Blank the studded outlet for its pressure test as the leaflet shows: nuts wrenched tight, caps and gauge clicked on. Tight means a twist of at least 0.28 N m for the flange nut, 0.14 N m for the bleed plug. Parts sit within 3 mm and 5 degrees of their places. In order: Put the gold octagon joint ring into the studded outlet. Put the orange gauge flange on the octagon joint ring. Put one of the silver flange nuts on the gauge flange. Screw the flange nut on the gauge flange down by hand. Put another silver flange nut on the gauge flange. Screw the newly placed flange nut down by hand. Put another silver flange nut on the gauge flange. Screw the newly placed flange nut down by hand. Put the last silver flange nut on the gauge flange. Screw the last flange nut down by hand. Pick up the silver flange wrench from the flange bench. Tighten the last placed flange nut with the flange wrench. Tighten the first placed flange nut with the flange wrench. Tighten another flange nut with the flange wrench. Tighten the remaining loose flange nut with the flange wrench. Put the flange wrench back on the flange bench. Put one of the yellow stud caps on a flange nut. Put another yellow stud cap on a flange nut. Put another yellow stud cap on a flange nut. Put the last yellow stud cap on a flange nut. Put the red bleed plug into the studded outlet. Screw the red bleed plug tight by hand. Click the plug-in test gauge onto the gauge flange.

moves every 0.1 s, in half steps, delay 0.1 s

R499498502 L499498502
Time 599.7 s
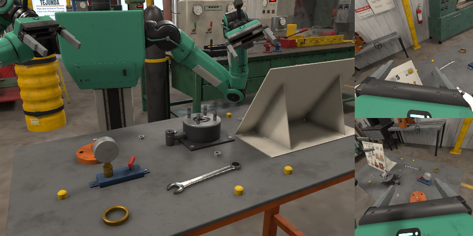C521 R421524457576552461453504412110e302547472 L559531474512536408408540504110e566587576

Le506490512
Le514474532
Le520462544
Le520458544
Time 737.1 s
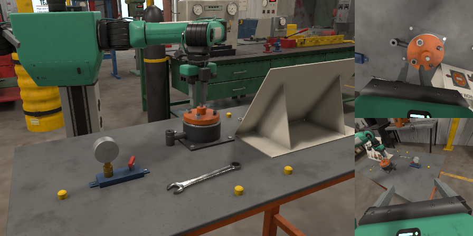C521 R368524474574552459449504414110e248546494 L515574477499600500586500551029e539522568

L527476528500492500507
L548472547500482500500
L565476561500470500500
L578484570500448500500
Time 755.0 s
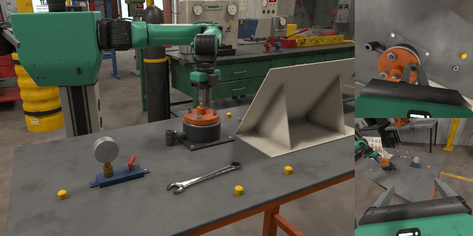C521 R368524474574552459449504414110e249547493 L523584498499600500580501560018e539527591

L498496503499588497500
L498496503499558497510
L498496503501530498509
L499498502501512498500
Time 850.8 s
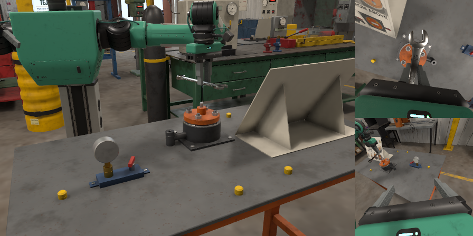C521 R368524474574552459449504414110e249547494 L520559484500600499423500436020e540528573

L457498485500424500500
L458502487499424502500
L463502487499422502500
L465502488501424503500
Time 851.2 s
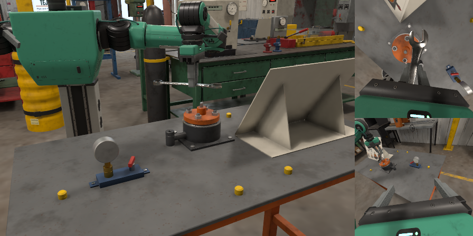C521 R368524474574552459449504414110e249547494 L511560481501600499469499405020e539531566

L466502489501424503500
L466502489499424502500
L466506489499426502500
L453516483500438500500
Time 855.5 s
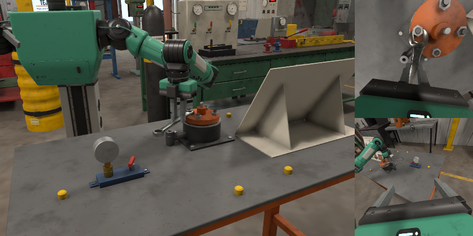C521 R368524474574552459449504414110e249547494 L499585471500600500587500451020e528565553

L499496504
L499496512e498508506
L502496516
L502498516
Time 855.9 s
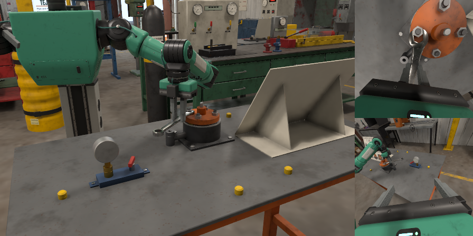C521 R368525473574552459449504414110e249547494 L500585472500600500587500450020e528565553

L501496510
L499496509500502500500
L492498509500512500500e507490504
L483498510500524500500e514474507
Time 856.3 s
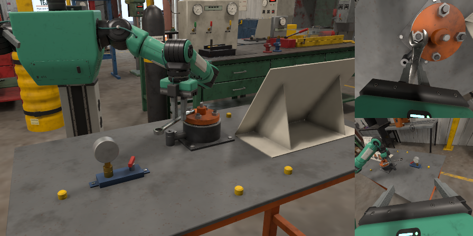C521 R368524474574552459449504414110e249547494 L500585474500600500586500450020e528565555

L479496513500534500500e521458512
L473496518500542500500e523448513
L474496521500544500500e520452513
L474496524500544500500
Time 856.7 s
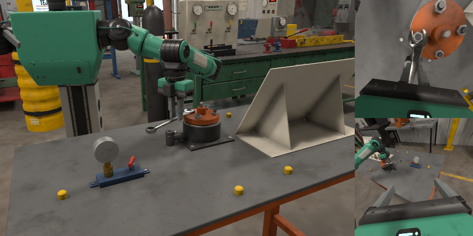C521 R368524473574553459449504414110e249547494 L497586476500600500576500434020e532557558

L476496525500544500500
L478496526500544500500
L478496529500546500500
L480496530500546500500
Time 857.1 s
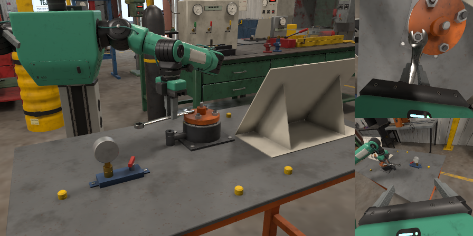C521 R368525473574553459449504414110e249547494 L493586480500600500555500416020e534552561

L482496531500546500500
L483496532502544501500
L487496534502544501500
L488496535502546501500
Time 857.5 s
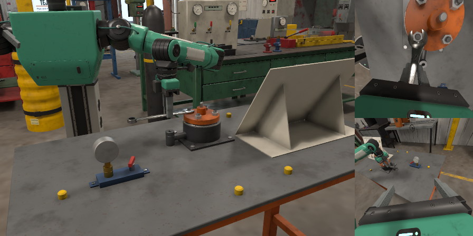C521 R368525473574553459449504414110e249547494 L491586484500600499533499405020e536549564

L490496537502546501500
L492496538502546501500
L494496537503546499500
L496496538503546499500
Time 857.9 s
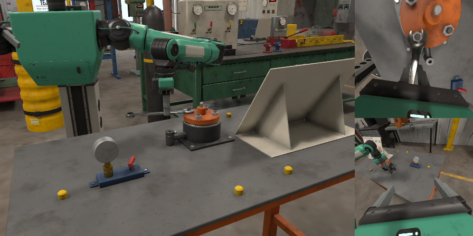C521 R368525473574552459449504414110e249547494 L489586489500600499503499400020e538543569

L500496539503548499500
L502496540503546499500
L502496533503538499500
L503496528504528498500
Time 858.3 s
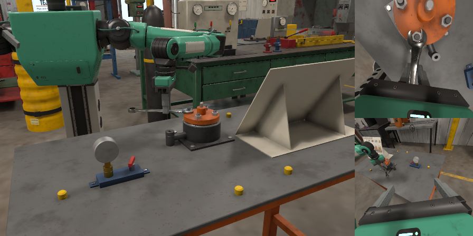C521 R367525473574552459449504414110e249547494 L489586494499600499476498403020e539534575

L503496524504524498500
L503496524504524498500
L505496525504524498500
L505496525504524498500
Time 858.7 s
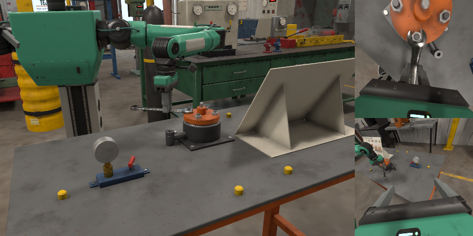C521 R367525473574552459449504414110e249547494 L490586496499600498465498406021e540530577

L505496525504524498500
L505496525504524498500
L507496526506524499500
L507496526506524499500
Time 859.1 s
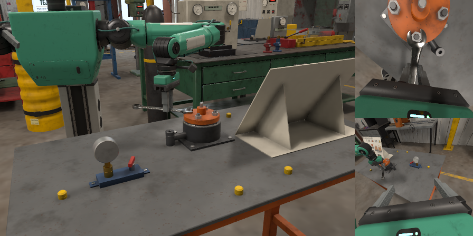C521 R367525473574552459449504414110e249547494 L490586498499600498457498410021e540525579

L508496524504524498500
L508496527504526498500
L513496531505536496500
L519496537505544496500
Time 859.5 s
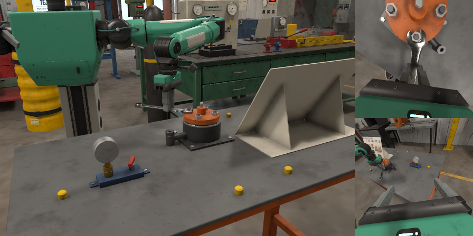C521 R367525473574552459449504414110e249547494 L491586500499600498448497414021e540520581

L522496539505550496500
L525496538505548496500
L524496533506540494500
L520496528506530494500
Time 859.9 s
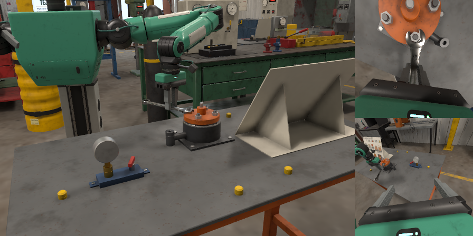C521 R367525473574552459449504414110e249547494 L493586504498600498428497431021e538509586

hold
L515496520504516493500
hold
L514496519
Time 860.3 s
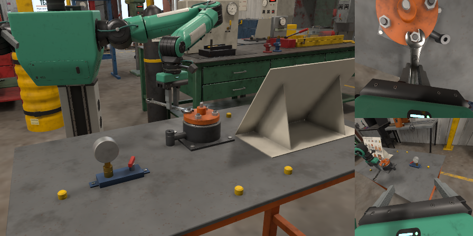C521 R367525473574552459449504414110e249547494 L494586505498600498423497436022e538506587

L512496518504510493500
L507496514506502494500
L503496509505494496500
L503496509505496496500
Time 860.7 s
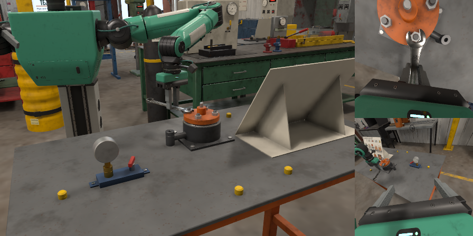C521 R367525473574552459449504414110e249547494 L494586505499600499425498434021e538507586

hold
L505496511502504497500
hold
hold
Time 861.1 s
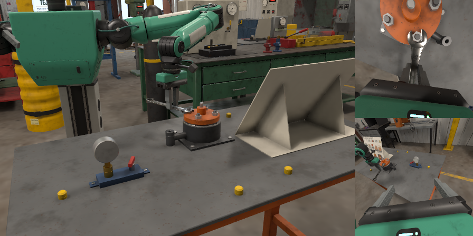C521 R368525473574552459449504414110e249547494 L494586505499600499427498432020e538509586

L503496509502502497500
L503496507502500497500
hold
hold
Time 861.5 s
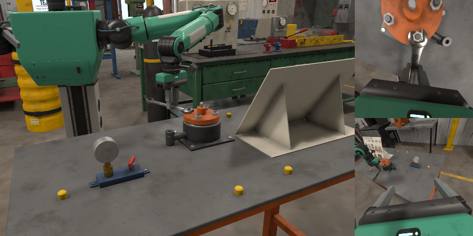C521 R368525473574552459449504414110e249547494 L494586505499600499428499431020e538510585

hold
L498496503501496498500
L493496500503490499500
L482496505
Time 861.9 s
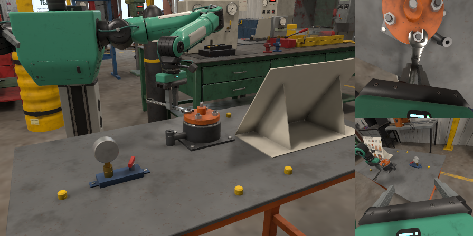C521 R368524474574552459449504414110e249547494 L494585505500600500430500429020e538511585

L475496512500496500500
L471490514
L474480514
L483458508500498500500
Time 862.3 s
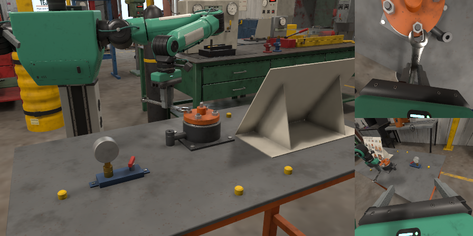C521 R368524474574552459449504414110e249547494 L489584507500600500432500427020e539514584

L494434501500496500500
L503412485500494500500
L509402472500488500500
L515422457502474501500
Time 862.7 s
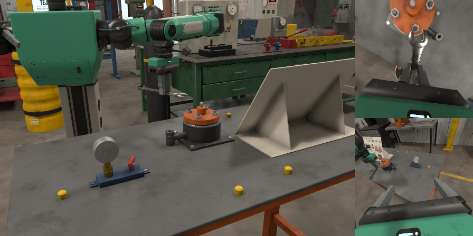C521 R368524474574552459449504414110e249547494 L488569505500600500434500425020e539515583

L521452444502458501500e493630406
L519476440502440501500e492570422
L516484443500430500500e495514443
L515488445498426499500e495502451
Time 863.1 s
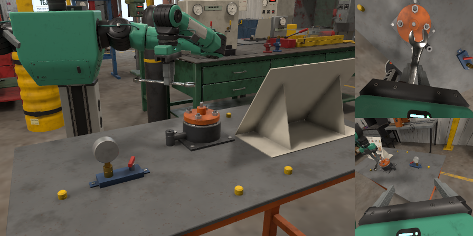C521 R368525473574553459449504414110e249547494 L492561494499600501458500409020e539536569

L517490442498426499500e492500447
L520494434500426500500e492500447
L522498431500426500500e491494446
L521500432500424500500e490498450
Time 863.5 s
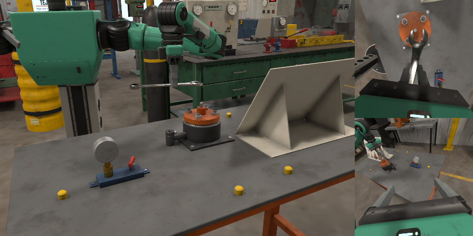C521 R368524474574552458449504414110e249547494 L497559479500600501519501402020e537536558

L518502437497424501500e487504451
L515504445497426501500e489500459
L516510448500428500500e490496462
L519522443500440500500e486504457
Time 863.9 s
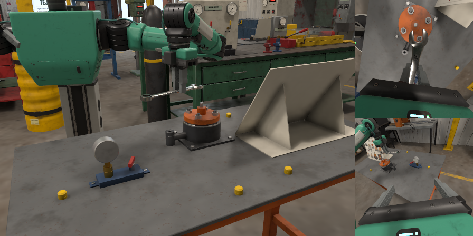C521 R368524474574552459449504414110e249547494 L501560466500600500569501427020e535535548

L520540439498456499500e483518457
L515564452498474499500e486526471
L507582471498488499500
L503574488498494499500
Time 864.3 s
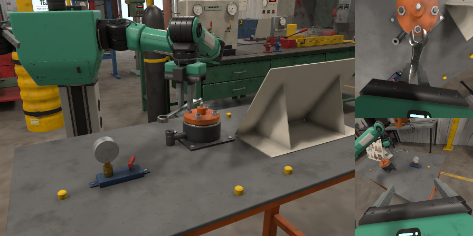C521 R368525473574552459449504414110e249547494 L505572454500600501587500450020e532538541

L499554497
L499540502
L499530502500500500500
L499516502
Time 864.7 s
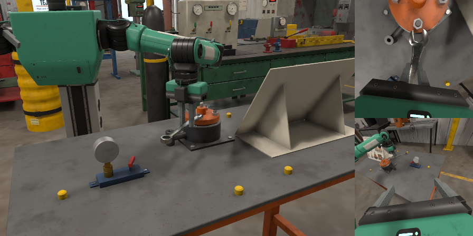C521 R368524474574552459449504414110e249547494 L505584453500600500588500452020e532542541

hold
hold
hold
L499496504499500502500
L500496507
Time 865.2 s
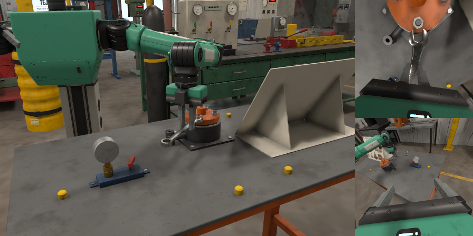C521 R368524474574552459449504414110e249547494 L505585453500600500588500452020e532543541

hold
L499494504
L499496504
L498496506
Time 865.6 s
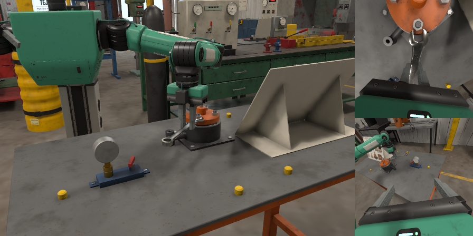C521 R368524474574552459449504414110e249547494 L506585453499600500588501452020e532542542

L494496508498504499500
L489496509498508499500
L486496510500514500500
L483498510502516501500
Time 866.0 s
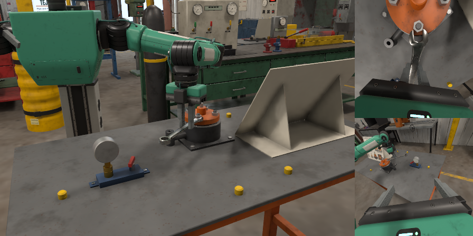C521 R368524474574552459449504414110e249547494 L505585455500600499585500448020e532542543

L482496512500518500500
L481496514500520500500
L483496515500520500500
L486496514500518500500
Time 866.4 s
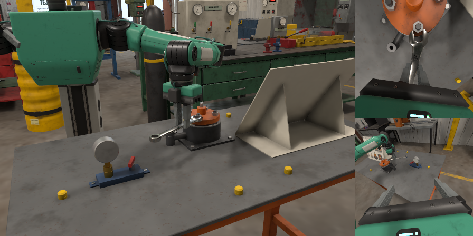C521 R368525473574552459449504414110e249547494 L502585456500600499578500437020e533542544

L489496512500512500500
L493496510502508501500
L496496509
L500496507
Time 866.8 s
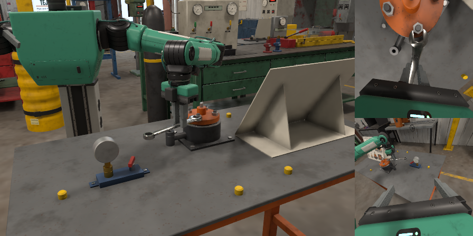C521 R368524474574552459449504414110e249547494 L500585459500600500570500428020e533542545

hold
L499496504
hold
hold
L500496507
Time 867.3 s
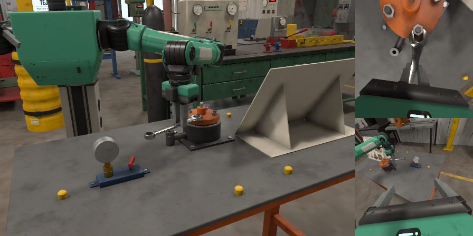C521 R368524474574552459449504414110e249547494 L501585459500600500570500428020e533542546

L503496509
L504496512
L504496512
L504496512500500500500
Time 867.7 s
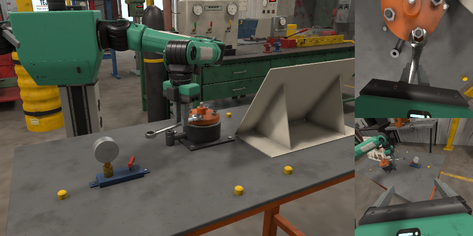C521 R368524474574552459449504414110e249547494 L502585461500600500570500429020e534541548

L501496510500502500500
L494496513500514500500
L487498515500526500500
L482498519498534499500
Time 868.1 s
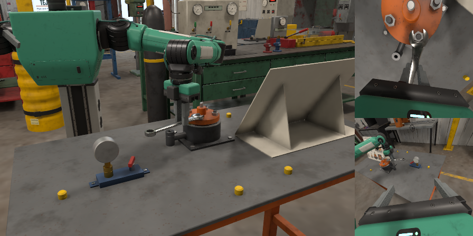C521 R368524474574552459449504414110e249547494 L501585463499600500565500424020e535540550

L483498522500538500500
L483496525500538500500
L485496526500538500500
L487496527500538500500
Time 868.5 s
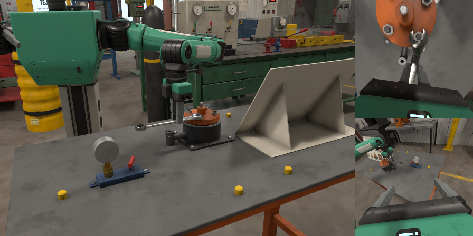C521 R368524474574552459449504414110e249547494 L498585468500600499541499409020e536540552

L489496527502538501500
L491496528502538501500
L493498529500538500500
L494498530501538498500
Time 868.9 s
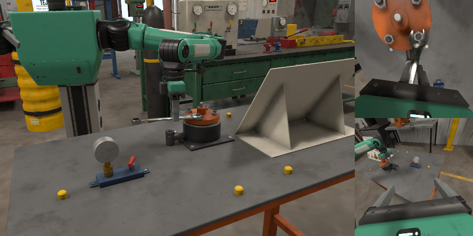C521 R368524474574552459449504414110e249547494 L496585473499600500513500401020e537538557

L495496528501538498500
L497496529500538500500
L499496531500540500500
L502496530500540500500
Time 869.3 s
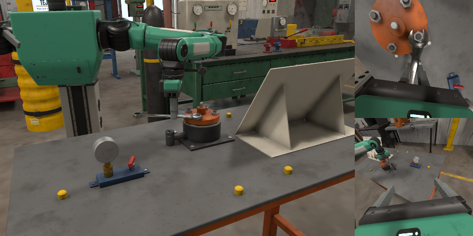C521 R368525473574552459449504414110e249547494 L496585479499600500484500401020e538535562

L504496529500540500500
L506496531500540500500
L507496529500538500500
L506496523500530500500
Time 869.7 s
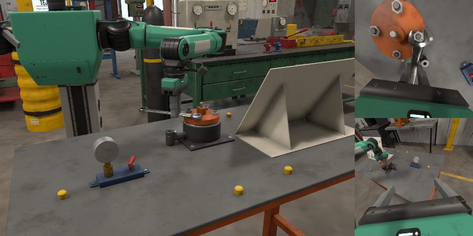C521 R368525473574552459449504414110e249547494 L497585484499600500457500410020e539532567

L505496518500522500500
hold
hold
hold
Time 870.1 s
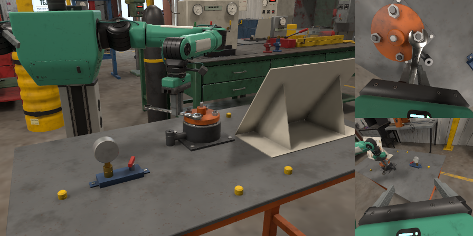C521 R368525473574552459449504414110e249547494 L498585486499600500446499416020e539530571

L495496504500498500500
L490496501500492500500
L476496503
L467494509
L470484509
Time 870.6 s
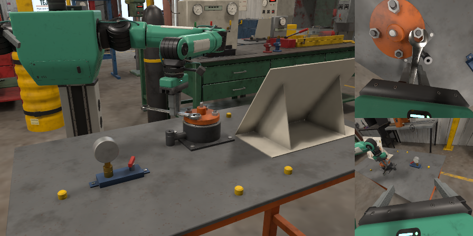C521 R368524474574552459449504414110e249547494 L495585487499600500449499414020e539531570

L478470504500496500500
L489452491500494500500
L500442476500486500500
L507456464500466500500e495508461
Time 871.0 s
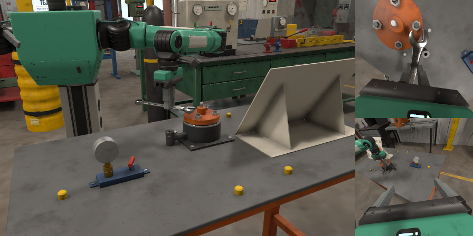C521 R368524474574552459449504414110e249547494 L492578486499600500452499412020e539532567

L509476458500444500500e493512457
L509490455502430501500e493514457
L510494453502426501500e491516456
L512496450500426500500
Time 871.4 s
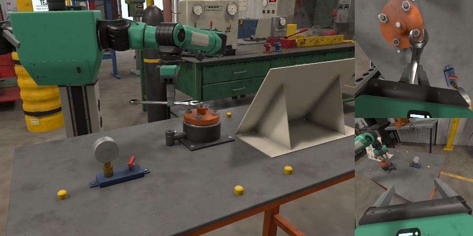C521 R368525474574552459449504414110e249547494 L494574476499600501493500400020e538534559

L513496448500426500500
L511498452500424500500
L508500455500428500500
L511506455498438499500
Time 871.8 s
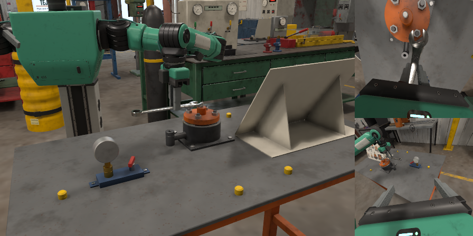C521 R368525473574552459449504414110e249547494 L497574465499600500547501412020e535537549

L511514455498452499500
L507528468500472500500
L501536484500488500500
L501536496
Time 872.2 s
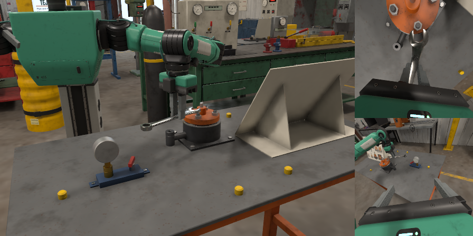C521 R368525473574552459449504414110e249547494 L499579457499600501571501429020e532541542

L499528502498498499500
L498516503
L499502502500500500500
hold
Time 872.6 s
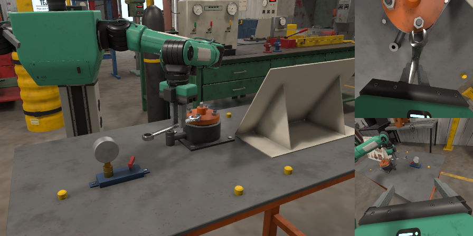C521 R368524474574552459449504414110e249547494 L499584456500600500572500430020e532543543

hold
L501500503498502499500
L502502504
L503500507
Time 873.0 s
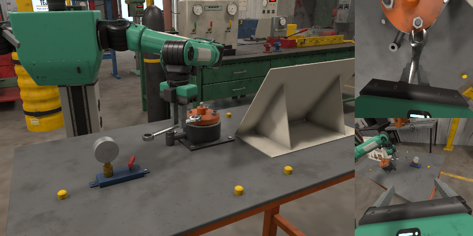C521 R368524474574552459449504414110e249547494 L500585456500600500571500430020e532543543

hold
L501496506
hold
L496496507500504500500
